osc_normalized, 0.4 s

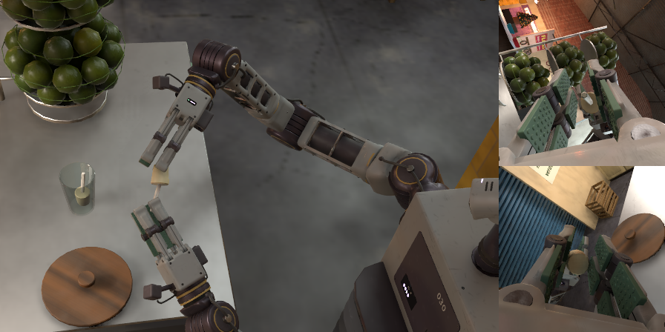R 615 -264 272, 58 73 -37, 8 -50 -86, 28. L 638 -172 227, 42 -79 45, -14 43 89, 25. Camera 683 498 1190, -20 -61 -77, -98 18 11

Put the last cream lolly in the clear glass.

[0.000, -0.026, 0.002, -0.021, 0.017, 0.001, 0.70, -0.002, 0.004, -0.001, 0.000, 0.000, 0.000, 0.36]
